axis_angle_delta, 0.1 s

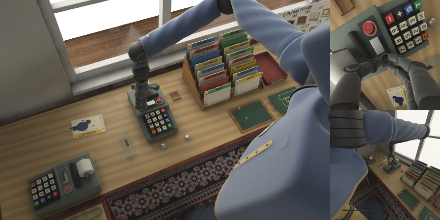R 737 -173 119, -1 1 -100, -51 86 1, 12, tips 0 -18 176, 15 17 178, -15 17 178. Base. Camera 177 454 1357, 30 -45 -84, -80 -60 3

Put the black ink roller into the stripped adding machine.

position: 0.0 0.0 -0.5; rotation: 0.25 -0.97 -0.04 0.1; gripper: 0.0; thumb: 0.0 0.6 -0.2; index: 0.0 -0.4 -0.2; middle: 0.0 -0.6 -0.2
